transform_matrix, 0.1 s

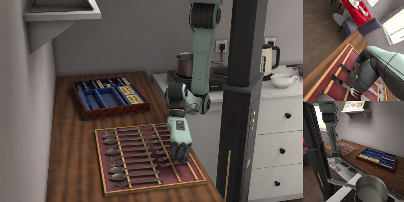R 1 428 37, 17 7 -98, -65 76 -6, 5, tips 22 38 129, 24 74 131, 8 52 89, -13 48 79. Base. Camera -508 1581 813, 44 -81 -39, -88 -48 0
matrix: -0.744 -0.647 0.168 0.001 -0.646 0.760 0.070 0.428 -0.173 -0.056 -0.983 0.037; gripper: 0.005; thumb: 0.022 0.038 0.129; index: 0.024 0.074 0.131; middle: 0.008 0.052 0.089; ring: -0.013 0.048 0.079
base: 0.000 0.000 0.000

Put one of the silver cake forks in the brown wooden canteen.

matrix: -0.743 -0.647 0.170 0.001 -0.648 0.760 0.060 0.426 -0.168 -0.065 -0.984 0.022; gripper: 0.004; thumb: 0.022 0.039 0.129; index: 0.024 0.073 0.131
